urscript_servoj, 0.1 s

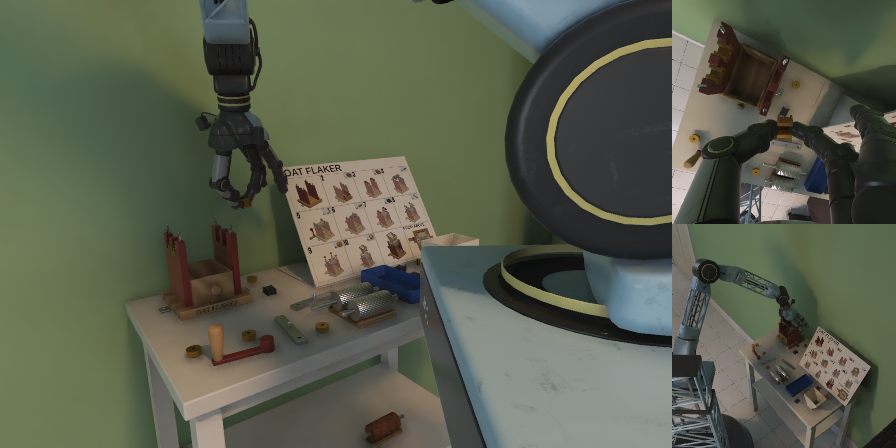R joints 19 35 -43 103 30 38 44, 490 -569 1025, 8 -24 -97, -49 -85 17, 11, tips 0 -18 175, 30 95 176, 0 17 177, -30 94 177. Torso joints 505. Base. Camera 216 295 1155, 9 -97 -22, -100 -9 -4
servoj([0.3359, 0.6051, -0.7433, 1.8041, 0.5199, 0.6716, 0.7618])
rq_move(236)
set_thumb([0.000, -0.018, 0.175])
set_index([0.030, 0.095, 0.176])
set_middle([0.000, 0.017, 0.177])
set_ring([-0.030, 0.094, 0.177])
set_torso([0.505])
set_base([0.000, 0.000, 0.0000])

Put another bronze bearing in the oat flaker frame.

servoj([0.2224, 0.7126, -0.8448, 1.7495, 0.5451, 0.6955, 1.0449])
rq_move(255)
set_thumb([0.000, 0.003, 0.166])
set_middle([0.000, -0.015, 0.161])
set_ring([-0.030, 0.095, 0.176])
set_base([0.000, 0.000, 0.0005])
